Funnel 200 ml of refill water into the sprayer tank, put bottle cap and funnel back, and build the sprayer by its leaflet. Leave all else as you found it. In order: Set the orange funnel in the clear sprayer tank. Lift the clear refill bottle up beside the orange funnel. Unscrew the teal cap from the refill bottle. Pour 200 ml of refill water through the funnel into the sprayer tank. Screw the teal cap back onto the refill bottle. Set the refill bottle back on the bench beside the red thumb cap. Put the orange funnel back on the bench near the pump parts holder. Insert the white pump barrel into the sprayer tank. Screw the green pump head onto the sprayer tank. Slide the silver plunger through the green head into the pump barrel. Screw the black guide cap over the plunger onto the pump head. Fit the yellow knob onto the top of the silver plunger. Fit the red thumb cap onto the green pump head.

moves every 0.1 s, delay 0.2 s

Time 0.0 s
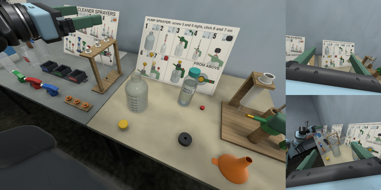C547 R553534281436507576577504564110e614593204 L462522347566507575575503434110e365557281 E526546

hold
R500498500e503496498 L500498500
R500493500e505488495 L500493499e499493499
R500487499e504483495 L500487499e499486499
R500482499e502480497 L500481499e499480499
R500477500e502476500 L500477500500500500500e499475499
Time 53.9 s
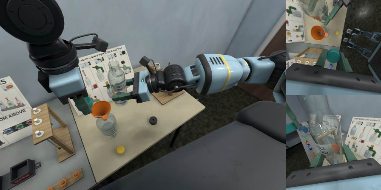C547 R477589327405531504504500600055e603557320 L470565300500600500538500408037e410492250 E476547

R518539489500505500500 L540500530501509500500e539510527
R516535489500505500500 L536508536500507500500
R513526492500504500500 L532512539501505500500
R508516495 L523517531501503500500
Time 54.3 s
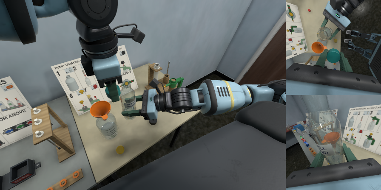C548 R483602322405531511511500599055e610573308 L485565311500600500527500404037e426496262 E476547

R503507498 L510521516
L500517505501501500500
L498508501
hold
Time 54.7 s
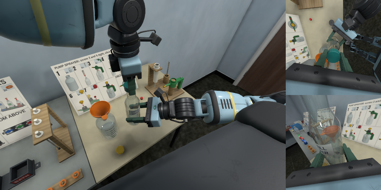C548 R485606321406531512513500599055e612576305 L492572319500600500523500403037e433503269 E476547

hold
L501506498
L501512497499500501500
L500514498e503503502
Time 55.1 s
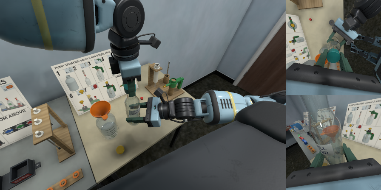C548 R486606321406531512513500599055e612576305 L492574319500600501523501403037e433504269 E476547

Re500505497 L500512500500501500500
L500507499500511500500
L500504499499523501500
L500501500501536501500
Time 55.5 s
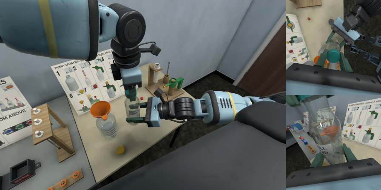C548 R486606321406531513513498599055e612577304 L492578318499600499516499401037e434506270 E476547

L500501500501546500500e492509503
L500501499501551500500
L500501499501552500500
L500501499500551501500e495510503
